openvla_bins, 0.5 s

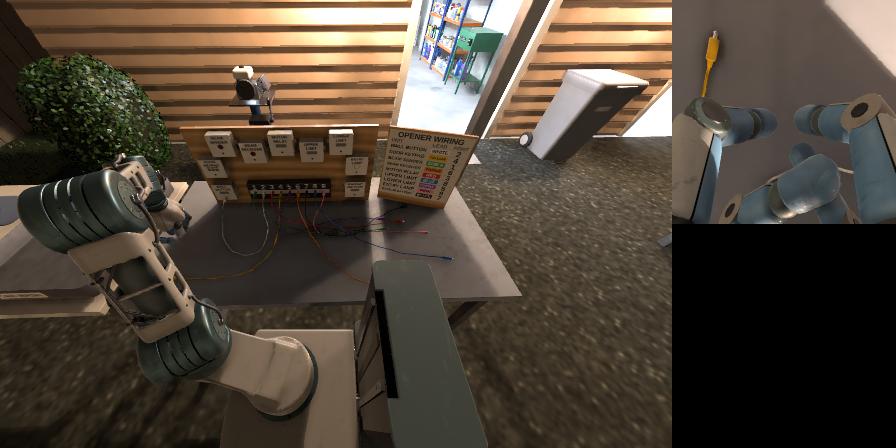R -534 37 752, -20 57 80, 46 -66 59, 21, tips 0 -20 157, 24 0 158, 0 20 158, 24 0 99. Base. Head -90 48. Camera 727, 0 -67 -74

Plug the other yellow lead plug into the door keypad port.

107 175 109 116 106 33 34 128 128 128 128 128 128 128 128 128 128 128 128 128 128 128 128 128
